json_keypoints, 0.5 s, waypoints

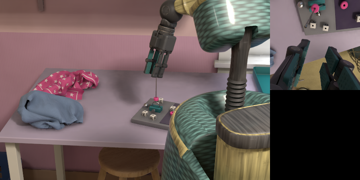R 697 -36 212, -9 31 -95, -93 -36 -3, 30. Camera -774 502 870, 86 -27 -43, -30 -95 -1
{"arm": {"points": [707.9, -73.2, 325.7, 720.4, -26.4, 213.1, 673.8, -44.6, 211.5]}}

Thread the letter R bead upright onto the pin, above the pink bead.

{"arm": {"points": [671.8, -24.9, 205.7, 693.6, -11.4, 85.8, 650.6, -37.2, 85.6]}}
